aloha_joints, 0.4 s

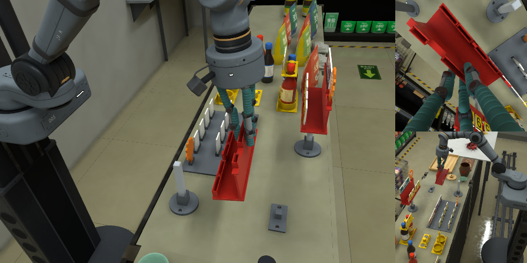R joints 14 -13 36 71 -21 77 -114, 679 -38 243, 12 1 -99, -99 -3 -12, 19. Torso joints 859. Base. Camera 763 -552 649, -28 75 -60, 95 29 -9
[0.237, -0.226, 0.630, 1.245, -0.367, 1.352, -1.995, 0.15, 0.859, 0.000, 0.000, 0.000]

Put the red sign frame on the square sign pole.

[0.272, -0.247, 0.470, 1.430, -0.420, 1.476, -2.034, 0.00, 0.859, 0.000, 0.000, 0.000]
